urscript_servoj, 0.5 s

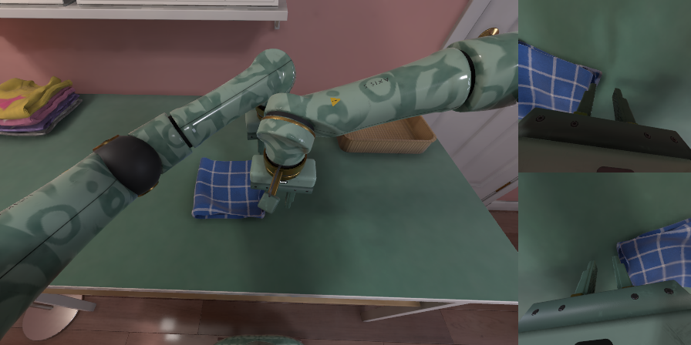R joints 113 18 -110 113 -111 84 -106, 418 -42 56, 1 0 -100, 11 99 0, 29. L joints 81 -3 -63 63 105 -130 -69, 562 -27 54, 0 1 -100, 11 -99 -1, 31. Torso joints 250. Base. Head 0 52. Camera 179 0 458, 62 0 -78, 0 -100 0
servoj([1.9733, 0.3221, -1.9275, 1.9638, -1.9373, 1.4629, -1.8563]) # right
rq_move(187) # right
servoj([1.4084, -0.0595, -1.0975, 1.0956, 1.8241, -2.2742, -1.2069]) # left
rq_move(184) # left
set_torso([0.250])
set_base([0.000, 0.000, 0.0000])
set_head([-0.0009, 0.9012])

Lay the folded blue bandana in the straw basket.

servoj([1.9823, 0.3652, -1.8935, 1.9641, -1.9313, 1.5142, -1.6088]) # right
rq_move(180) # right
servoj([1.4422, 0.0703, -1.1288, 1.2156, 1.9351, -2.2984, -0.8745]) # left
rq_move(173) # left
